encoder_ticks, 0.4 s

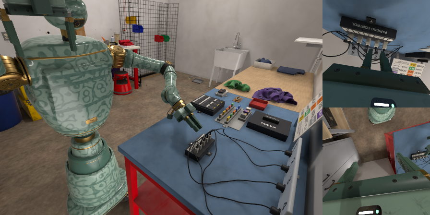R joints 151 33 -99 92 -97 139 -170, 379 -160 454, -1 0 -100, 0 100 0, 110. L joints 71 59 -82 110 32 -62 93, 611 296 87, 84 1 -54, -1 100 0, 22. Torso joints 317. Camera 882 -292 530, -57 66 -48, 75 67 4
3762,2426,921,3097,942,3627,113,110,2856,2723,1114,3295,2413,1347,3110,22,317

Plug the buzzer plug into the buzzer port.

3762,2425,921,3096,942,3627,113,110,2883,2806,1148,3452,2505,1243,3126,21,317
